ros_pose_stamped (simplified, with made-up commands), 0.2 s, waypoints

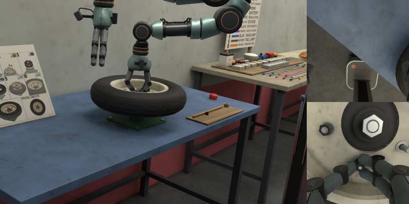R 524 -214 137, 0 0 -100, -97 -23 0, 2, tips 0 -10 145, 12 9 146, -12 9 146. L 638 91 314, 0 0 -100, 0 -100 0, 126, tips 0 75 145, 12 -74 147, -12 -74 147. Base. Camera 506 1303 528, -3 -96 -27, -100 1 9
right_pose: {position: {x: 0.5239, y: -0.2138, z: 0.1366}, orientation: {x: -0.785, y: 0.620, z: 0.002, w: 0.000}}
right_gripper: {position: 0.0021}
right_thumb: {thumb_x: 0.0000, thumb_y: -0.0102, thumb_z: 0.1454}
right_index: {index_x: 0.0115, index_y: 0.0088, index_z: 0.1457}
right_middle: {middle_x: -0.0115, middle_y: 0.0091, middle_z: 0.1457}
left_pose: {position: {x: 0.6376, y: 0.0906, z: 0.3143}, orientation: {x: -1.000, y: -0.001, z: 0.001, w: 0.000}}
left_gripper: {position: 0.1261}
left_thumb: {thumb_x: 0.0000, thumb_y: 0.0751, thumb_z: 0.1454}
left_index: {index_x: 0.0115, index_y: -0.0741, index_z: 0.1465}
left_middle: {middle_x: -0.0115, middle_y: -0.0741, middle_z: 0.1465}
base: {forward: 0.0000, left: 0.0000, turn_left: 0.000}

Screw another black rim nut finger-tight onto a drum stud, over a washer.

right_pose: {position: {x: 0.5233, y: -0.2137, z: 0.1363}, orientation: {x: -0.782, y: 0.623, z: 0.002, w: 0.000}}
right_gripper: {position: 0.0056}
right_thumb: {thumb_x: 0.0000, thumb_y: -0.0111, thumb_z: 0.1449}
right_index: {index_x: 0.0115, index_y: 0.0102, index_z: 0.1456}
right_middle: {middle_x: -0.0115, middle_y: 0.0104, middle_z: 0.1454}
base: {forward: 0.0000, left: 0.0001, turn_left: 0.000}
